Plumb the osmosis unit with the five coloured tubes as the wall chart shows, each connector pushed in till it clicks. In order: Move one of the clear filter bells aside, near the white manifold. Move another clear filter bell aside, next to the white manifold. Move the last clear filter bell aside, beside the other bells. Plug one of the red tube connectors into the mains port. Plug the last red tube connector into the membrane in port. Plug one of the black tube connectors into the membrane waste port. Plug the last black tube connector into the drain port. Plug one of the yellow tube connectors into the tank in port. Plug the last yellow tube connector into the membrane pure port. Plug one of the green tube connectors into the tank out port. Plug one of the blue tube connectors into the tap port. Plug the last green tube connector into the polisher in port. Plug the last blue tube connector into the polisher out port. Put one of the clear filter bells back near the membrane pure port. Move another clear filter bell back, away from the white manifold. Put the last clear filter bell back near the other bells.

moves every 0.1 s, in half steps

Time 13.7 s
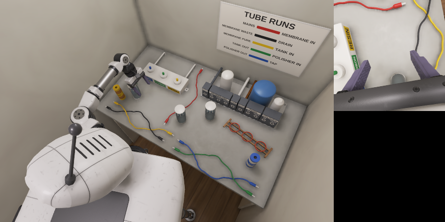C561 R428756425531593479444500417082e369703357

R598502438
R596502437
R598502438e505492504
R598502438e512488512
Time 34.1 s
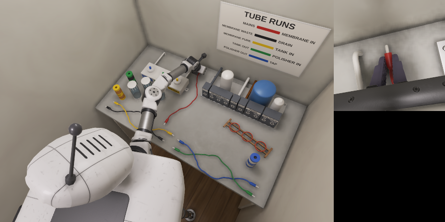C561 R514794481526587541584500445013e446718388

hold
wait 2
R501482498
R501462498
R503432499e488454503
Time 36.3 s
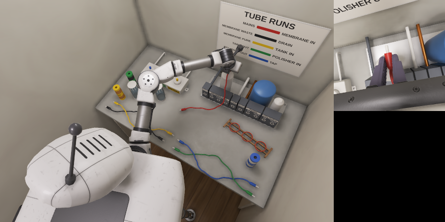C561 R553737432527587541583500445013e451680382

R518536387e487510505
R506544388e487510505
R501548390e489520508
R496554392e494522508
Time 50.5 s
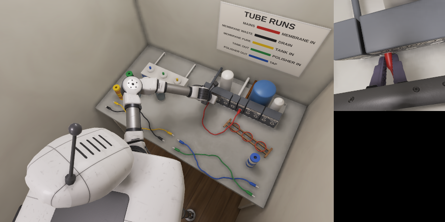C561 R524783418526588540584500446013e428693386

R496498494
hold
hold
R499500497499500502515
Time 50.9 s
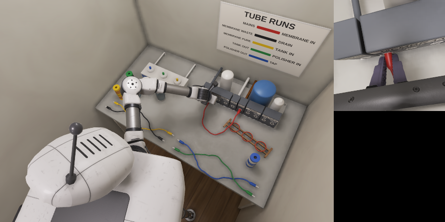C561 R524783418526588540584500446013e427693386

R500500500
hold
R500502500
hold
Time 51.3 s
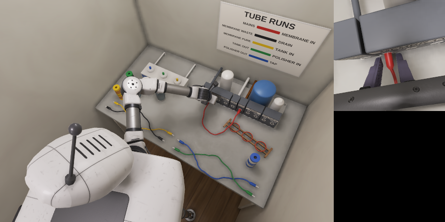C561 R524783418526588540584500446028e427693386

hold
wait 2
R494486493500506500500
R488472483500514500500
R471460468500524500500
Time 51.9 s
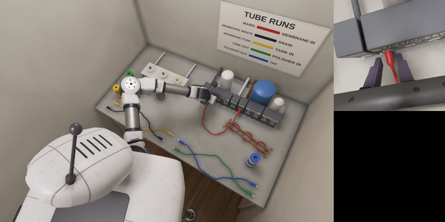C561 R523781417527588539581500442028e425691385

R455456454498534499516
R431464441498544499500e393482465
R413476432498550499500e372496453
R402492427499552497500e373494440
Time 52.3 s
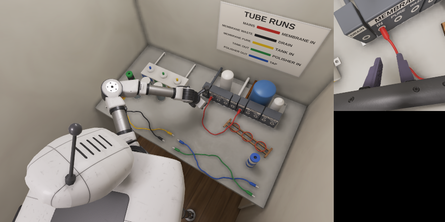C561 R509773405537588528561500420037e404686378

R399502428501554498500
R396506429500554500500e381514424
R396506429498552499500e381532415
R396508429498552499500e391534408
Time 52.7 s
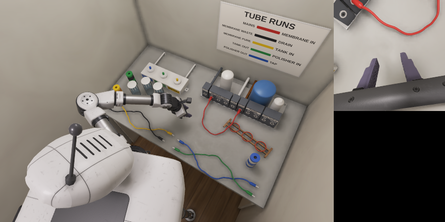C561 R487774391546588513526500404044e379688363

R396508429498552499500
R395506428498554499500
R395506428498554499500
R394508430498556499500
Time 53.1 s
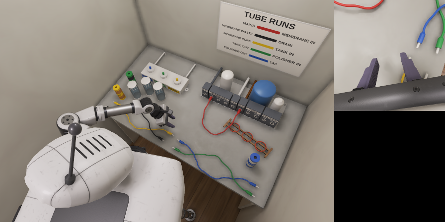C561 R464775376548588495489500401044e360694341

R397512432498556499500
R413514441498556499500
R434516453498554499500
R458518471497544501500
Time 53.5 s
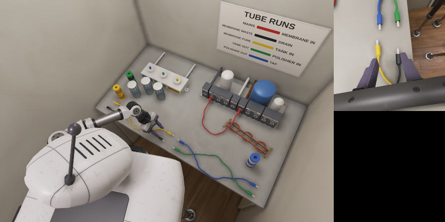C561 R446778364543587476451501413044e352700326

R480516486499532502500
R493510497499518502500
hold
R500500500500500500500
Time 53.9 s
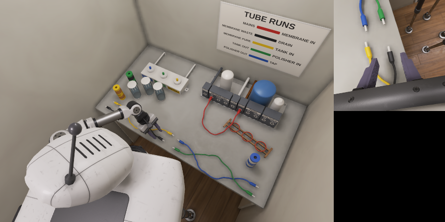C561 R443780363538588470438500421044e352702328

R500500500
R500502500500500500484
R501512498501498503500
R504526497505496504500
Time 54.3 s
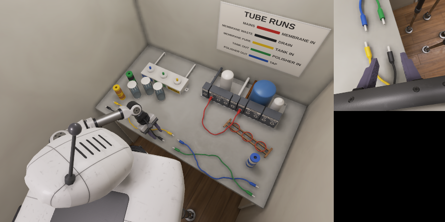C561 R443781363538588470439500421044e352702328

R507538494506496507500
R507544494506496507500
R506540496506496507500
R504532497
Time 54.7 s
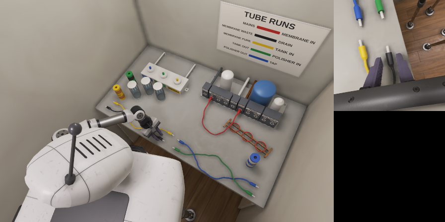C561 R444789362534591475441500419028e353703331

R501528498
R500524500
R500514500
hold
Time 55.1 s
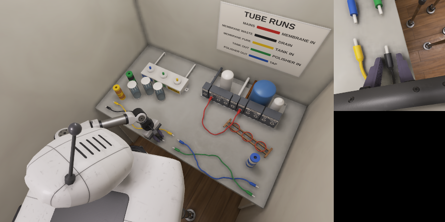C561 R445794361534591476441500419028e354706332

hold
R499500502500500500472
hold
R500500500
hold
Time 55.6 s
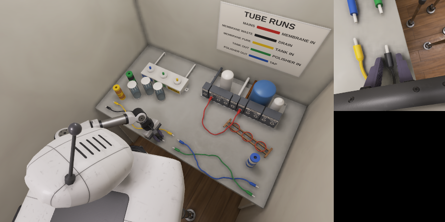C561 R444794362534591476441500419020e354706332

hold
hold
hold
hold
R502484501500496500500
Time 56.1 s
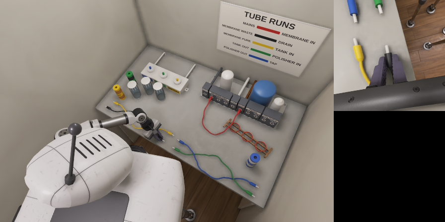C561 R445794361534591476442500419013e354706332

R506466505500492500500
R516442514500486500500
R529424523500482500500
R547416536500476500500
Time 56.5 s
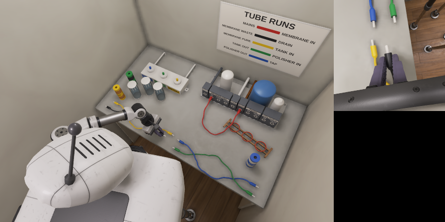C561 R449780365536591480451500413013e354699332

R565418549501472498500
R577430561499472497500
R586444567499472497500
R591458570499474497500
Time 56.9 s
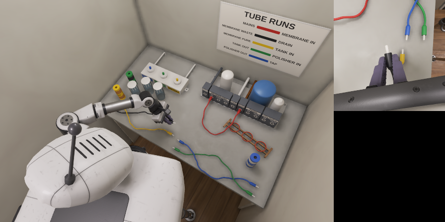C561 R466766378540591487470500405013e362692344

R595466571501474498500
R594468573502474496500
R594468573502474496500
R594470573501474498500
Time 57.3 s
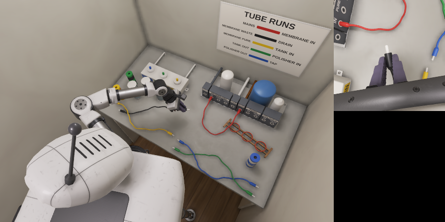C561 R487759392544590495489500401013e377688361

R594472573501474498500
R595472571501472498500
R595472569501470498500
R603476558504464497500e589490546
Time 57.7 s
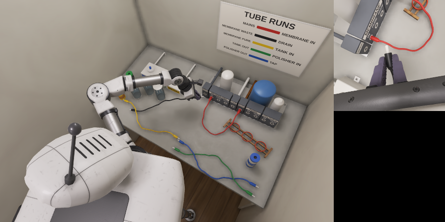C561 R508753407545589504510499400013e395683373

R606484539504456497500e586502543
R596500499504448497500e583490530
R581518461504442497500e579476520
R563540437503442499500e575506524
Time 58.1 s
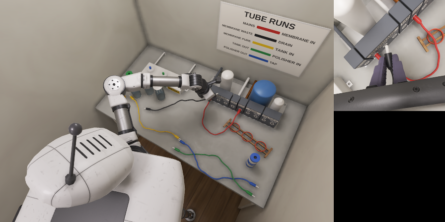C561 R527755403542588522546501411013e414681380

R550558431501442498500e574538531
R540578453501446498500e574548531
R532586480501452498500
R528586502501462498500
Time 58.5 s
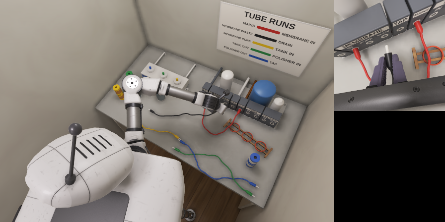C561 R536771395532588536575500434013e430690386

R522582515500468500500
R515566520500478500500
R508544517500486500500
R503522508
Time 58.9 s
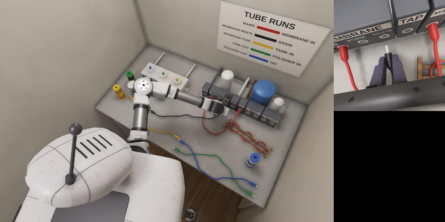C561 R539783399526588540584500445013e439699388

R501506503
hold
R500498500500498500500
hold
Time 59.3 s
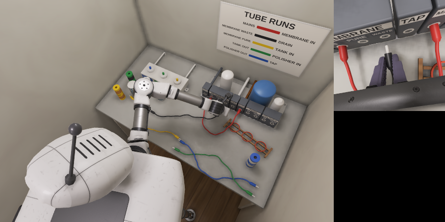C561 R539784399526588541584500446013e440700388

R500500500
R502500501
R507498508
R513496515497500501500
R512498517497498501500
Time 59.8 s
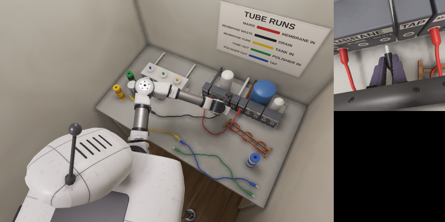C561 R540783400526588540584500446013e441700388

R510500516
R509500518
R509500518
R508500515503500499500
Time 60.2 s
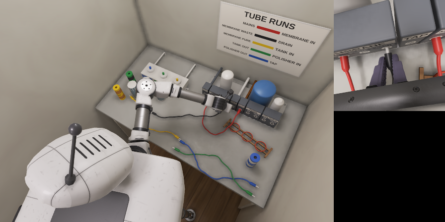C561 R542783403525588540585500447013e442701388

R511500519
R514500522
R514500522504500497500
R516500527
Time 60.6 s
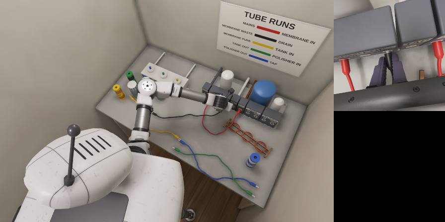C561 R543783405524589540585500447013e444702388

R518500533
R519500531
R514500527507500494500
hold
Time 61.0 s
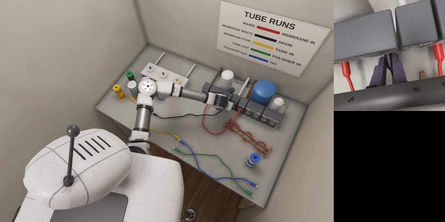C561 R544783406524589539585500447013e444702388

hold
R511500519506500496500e507494499
R506500512504500497500
R501500503501500498500
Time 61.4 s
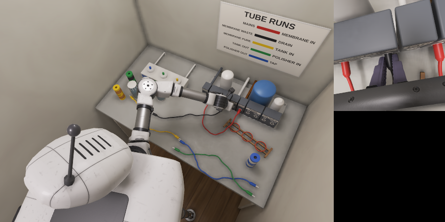C561 R544783406525588540585501447013e444701388

R497498496
hold
R497498496500500500500
hold
hold
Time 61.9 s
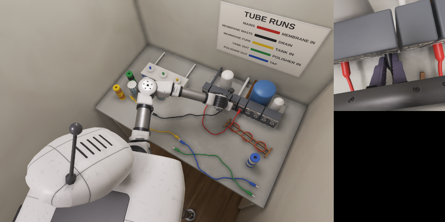C561 R544783406525588540585500447013e444701388

R498500499500500500515
R500500500
hold
R500500500
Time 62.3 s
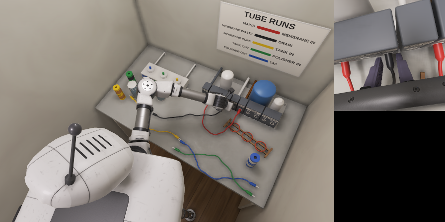C561 R544783406525588540585500447028e444701388

hold
hold
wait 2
R495488496500494500500
R485474491500488500500
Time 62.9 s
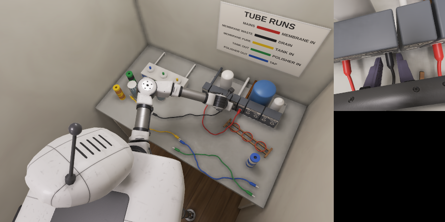C561 R543782405524588541586500449028e444700388

R466462484500478500500
R442458482500470500516
R415464484500462500500
R392476489499456502500
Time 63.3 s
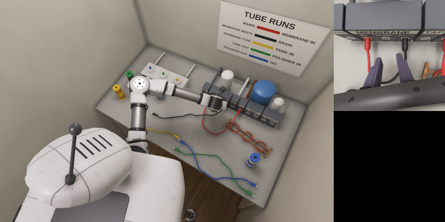C561 R528774402514588545596500470029e437694387

R380490496499454502500e432474490
R377500499500454500500e429480486
R376506501500456500500e424486484
R376508501499456502500e424490482
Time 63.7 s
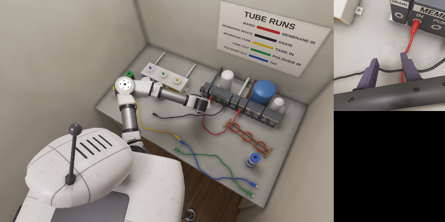C561 R502774402499588547600499503044e421690384

R375506503501456503500e426492478
R376506501502458501500e422490472
R377506499500458500500e421490467
R377506499499456502500e426490465
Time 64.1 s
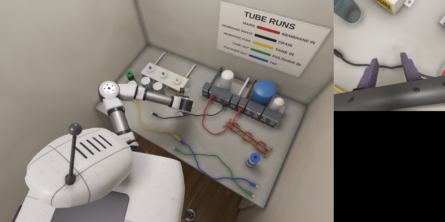C561 R476775403484588545594499534044e404688379

R377506499499456502500
R379506498499456502500
R379508498500456500500
R384510498502454501500
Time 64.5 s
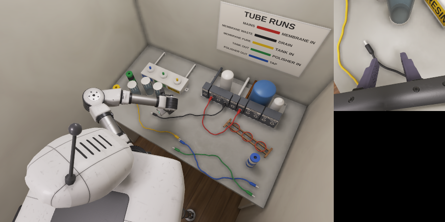C561 R450777403471588537578500562044e388687370

R402514498501452503500
R427516496499454502500
R457516497500462500500
R479514497500472500500
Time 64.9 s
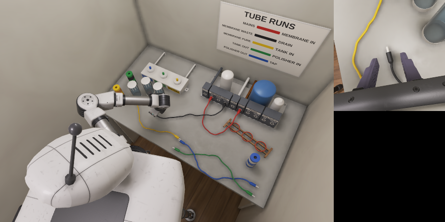C561 R436780403460588527556500583044e381689365

R495508497499486502500
hold
hold
hold
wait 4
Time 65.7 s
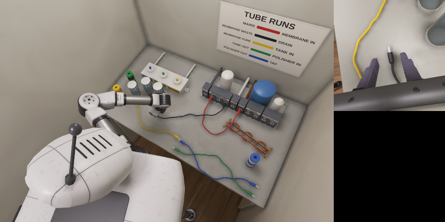C561 R436780403459588525552500585044e381690366

R496518503500500500484
R494538504
R494550504
R495548502
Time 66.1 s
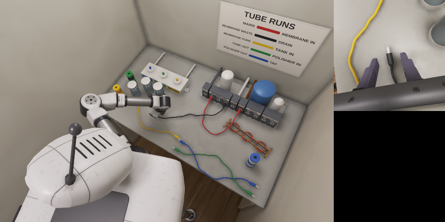C561 R435787403459588525552500585043e382694367

R496542500
R498534499501500498471
R500518500
R500506500
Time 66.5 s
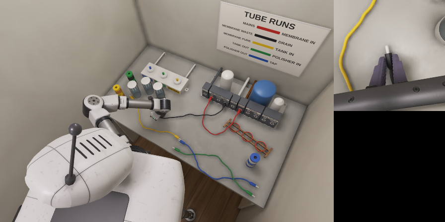C561 R434793404459588525552500585014e382698368

R500504500500500500500
hold
hold
R504490502500504500500
R510474502500510500500e504472497
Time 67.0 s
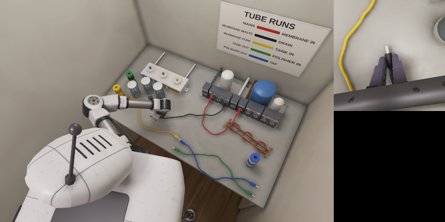C561 R435792404460588526554500584013e382698368

R524452505500522500500
R541438506500534500500
R569442508500548500500
R592456510500558500500
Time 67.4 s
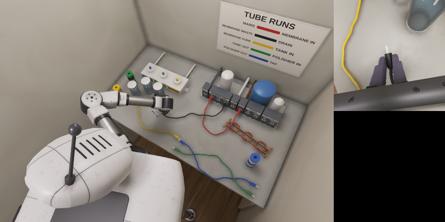C561 R446781405468587537576500565013e384689368

R609476512500564500500
R617490514500566500500
R620498513498566499500
R621498511498566499500e548500529
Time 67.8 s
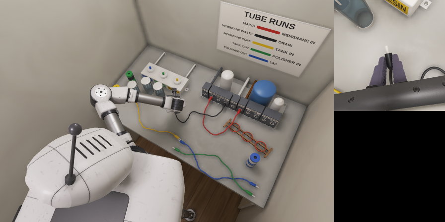C561 R471778407488588547597501523013e395688374

R619498510501566498500e550500526
R619500510501566498500e548504525
R616506517501564498500e546510524
R608512524501562498500
